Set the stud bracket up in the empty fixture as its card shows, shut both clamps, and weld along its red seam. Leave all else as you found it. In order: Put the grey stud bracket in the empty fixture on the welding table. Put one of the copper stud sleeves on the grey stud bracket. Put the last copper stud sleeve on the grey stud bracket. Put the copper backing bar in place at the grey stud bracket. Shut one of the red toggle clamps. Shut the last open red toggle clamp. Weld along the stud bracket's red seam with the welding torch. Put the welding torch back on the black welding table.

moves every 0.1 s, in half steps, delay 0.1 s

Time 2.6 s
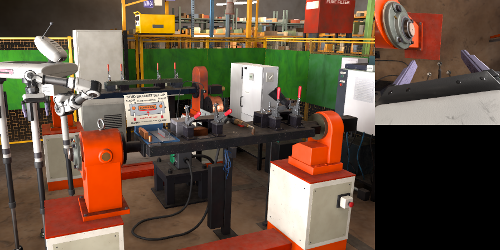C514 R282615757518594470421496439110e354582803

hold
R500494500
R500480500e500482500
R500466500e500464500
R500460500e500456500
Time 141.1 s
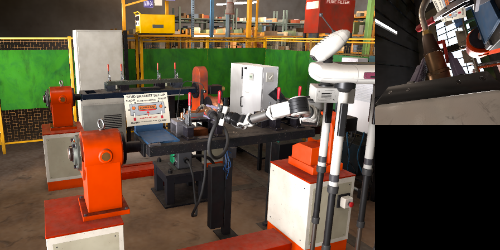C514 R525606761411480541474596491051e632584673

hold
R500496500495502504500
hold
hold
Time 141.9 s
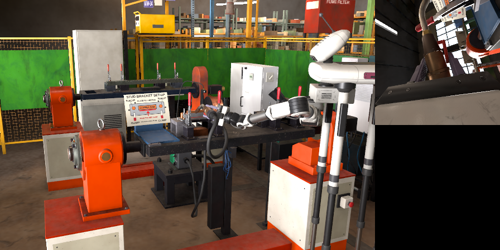C514 R524606761411480542474596491051e632584673

hold
hold
R503494501495502504500
hold
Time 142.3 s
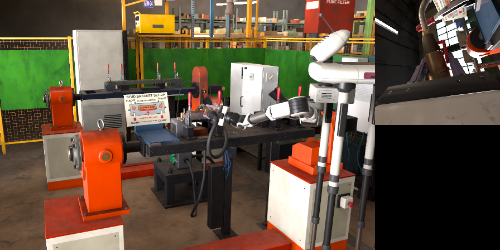C514 R525605761411479541473596491051e632585673

hold
hold
R496496502
R481494516487504510500
R465494534482506517500
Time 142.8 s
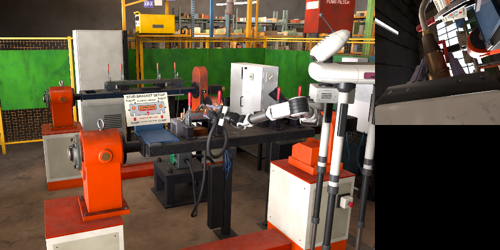C514 R524605761412479542473596491051e632585673

R460500547479504512500
R466506551482502504500
R477504546485502500500
R482506537487500500500
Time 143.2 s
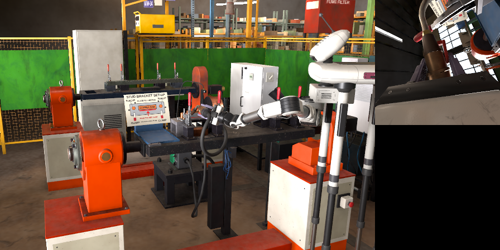C514 R516607772414480547469593481051e620583681

R488508526489500501500
R492506517
R497504508
R501500506
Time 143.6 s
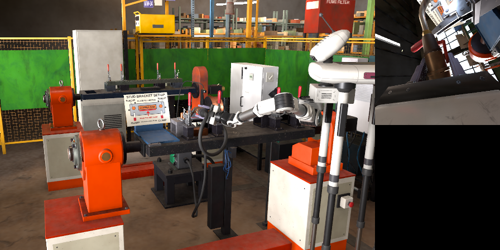C514 R513609776413484547471593478051e617582685

R502498504
R504496503
R504496503
R504496503
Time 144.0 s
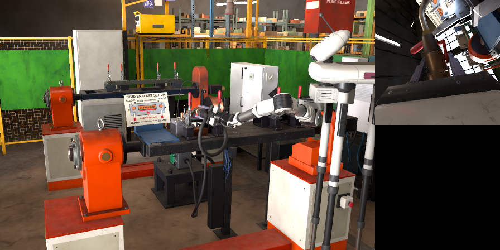C514 R513610777413484547471593478051e616583685

R504496503
R504496503
R504496503495504504500
R504496505
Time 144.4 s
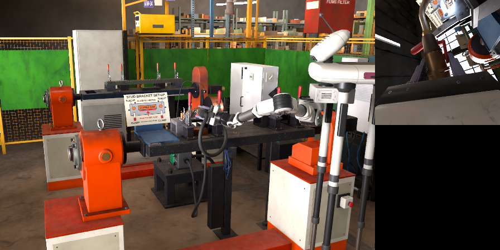C514 R514610778413484547471593478051e616583685

R505496502
R506496504
R504496505
R504496505
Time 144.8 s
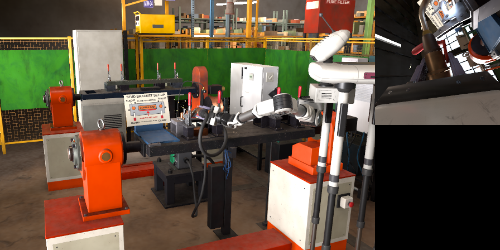C514 R515610778413484547471593478051e616583685

hold
R504496505
R504496505
R504496505
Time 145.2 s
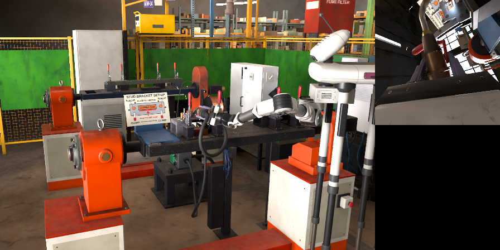C514 R515610778413484547470593478051e616583685

R504496505
R505496506
R505496506495506504500
R505496506
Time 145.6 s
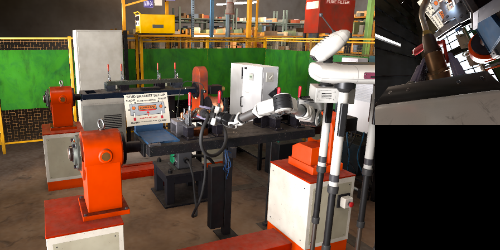C514 R515610779413483547470593478051e616583685

R504496505
R504496505496504502500
R507496506
hold
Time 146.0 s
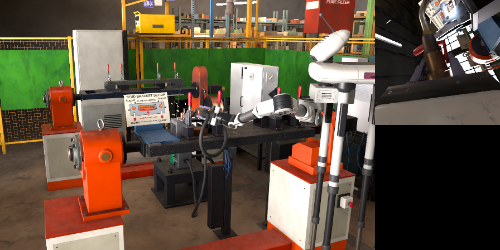C514 R516610779414483548470593478051e616583685

R504494505
hold
R504496505495504504500
R504496505
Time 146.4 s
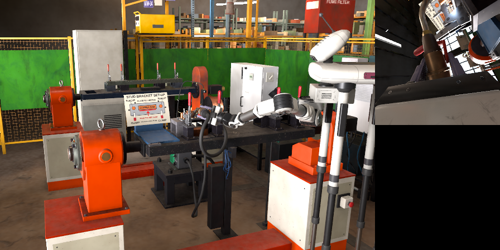C514 R517610779414484548470593478051e617583685

R504496505
R504496505
R505496506
R504496505
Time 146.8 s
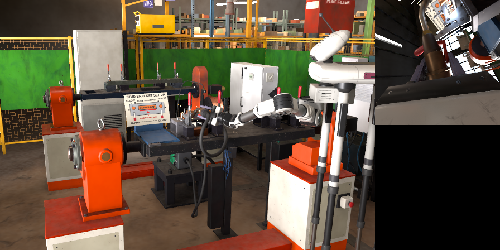C514 R517610779414483548470593478051e617583685

R504494505
R504496505
R504496505
R504496505
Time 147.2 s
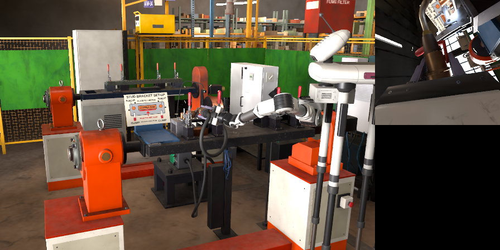C514 R518610780414483548470593478051e617583685

hold
R504496505496506502500
R505496506
R504496505
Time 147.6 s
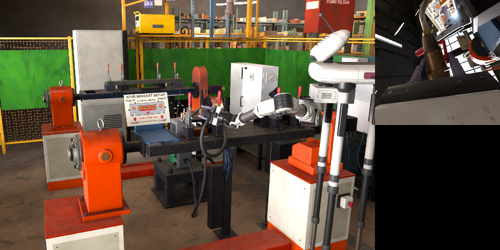C514 R518610780414484549470593479051e617583685

R504494505
R504496505
R504496505495504504500
R504496505
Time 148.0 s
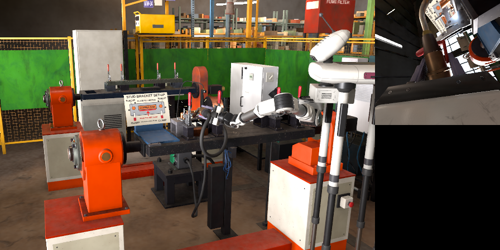C514 R519610780414484549470593479051e617582684

R504496505
R505496506
R507496506
hold
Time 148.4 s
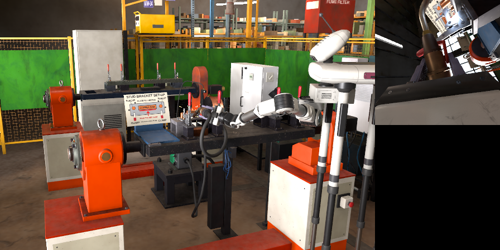C514 R519610780415483549470593479051e617583684

R504496505
hold
R504494505
R504496505
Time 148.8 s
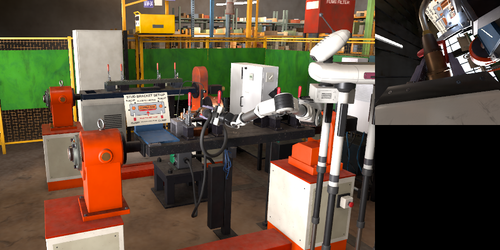C514 R520610781415483550470593479051e618582684

R504496505
hold
R504496505
hold
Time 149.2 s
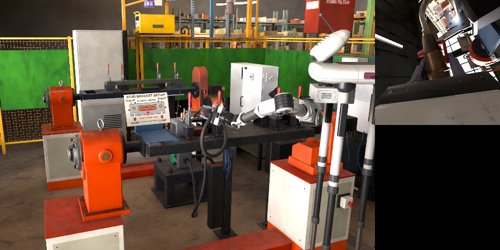C514 R521610781415484550470593479051e618582684

R504496505495506503500
R504496505
R504496505
R504496505
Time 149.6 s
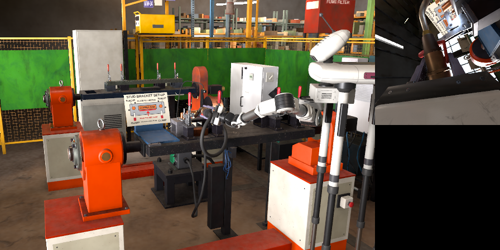C514 R521610781416484551470593479051e618582684

R504496505
R504496505
R506496504
hold
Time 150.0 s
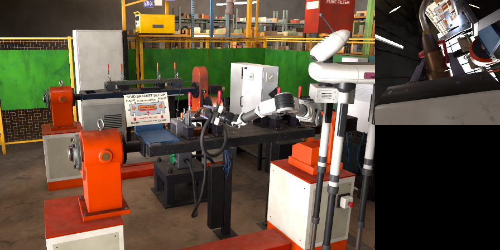C514 R522610781415484551470593479051e618582684

R504496505
hold
R504496505497504504500
R504496505
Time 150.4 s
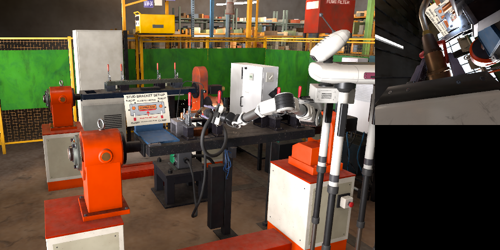C514 R522610782415484551470593479051e618582684

R506496504
R506494504
R504494505
hold
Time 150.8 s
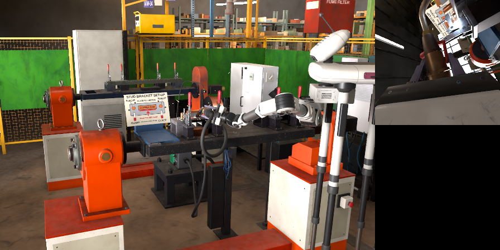C514 R523611782416484552470593480051e619582684

R501496502495502504500
hold
R501496502
hold
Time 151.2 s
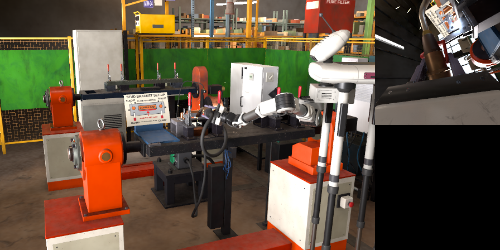C514 R523610782416484552469593480051e618582684

R504494503
R506494504
R506494504
R505496502497504504500
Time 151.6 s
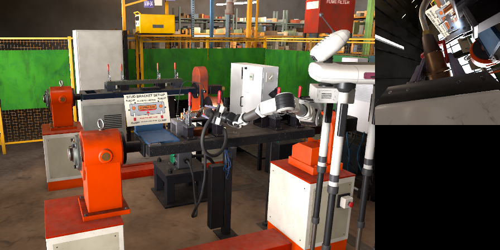C514 R524610782416484552469593479051e619582684

R504496503
R503494501
R504494503
hold
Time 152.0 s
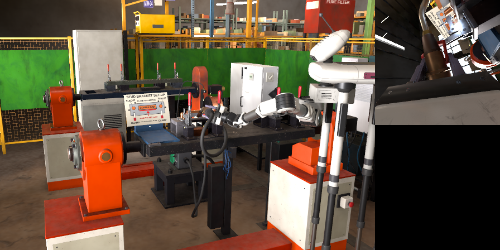C514 R524610783417484553469593480051e619582683

R505494502
hold
R504496503
R503496501
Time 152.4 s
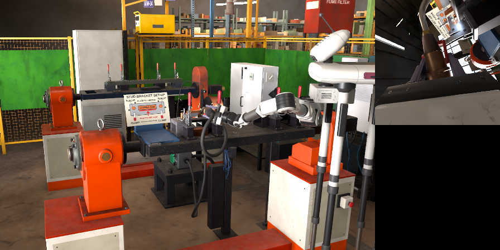C514 R525610783417484553469593480051e619581683

R505496502
R505494502495502504500
hold
R503496501
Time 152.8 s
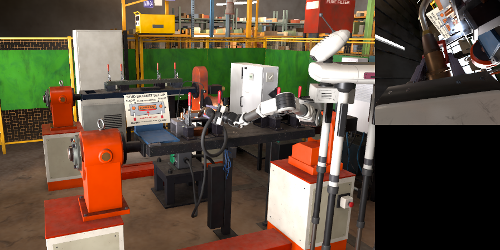C514 R526610783417484553469593480051e619581683

hold
R504496503497502504500
hold
R505494502
